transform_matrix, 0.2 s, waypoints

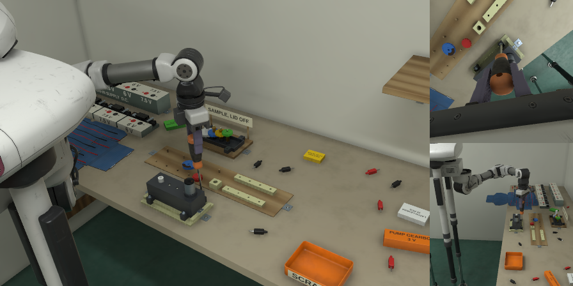R 648 -83 200, -1 0 -100, -62 -78 1, 31. Camera -229 -677 892, 72 44 -55, 49 -87 -6
matrix: 0.785 -0.620 -0.009 0.648 -0.620 -0.785 -0.004 -0.083 -0.005 0.009 -1.000 0.200; gripper: 0.031

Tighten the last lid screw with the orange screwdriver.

matrix: 0.784 -0.621 -0.009 0.649 -0.621 -0.784 -0.003 -0.083 -0.005 0.008 -1.000 0.198; gripper: 0.022
